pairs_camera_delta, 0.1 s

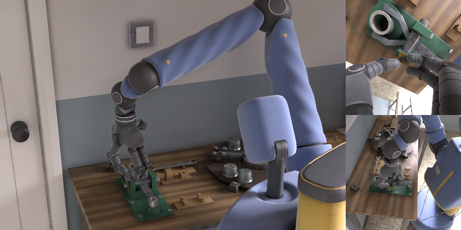R -135 184 1643, 1 92 38, 76 24 -60, 13, tips 0 -19 159, 15 17 160, -15 17 160. Camera 877, -1 -92 -38

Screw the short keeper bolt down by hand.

position x=+3 y=+0 z=-2 rotation rx=-0.3 ry=-22.2 rz=-9.2 grip=-1 index index_x=+0 index_y=+0 index_z=+0 middle middle_x=+0 middle_y=+0 middle_z=+0
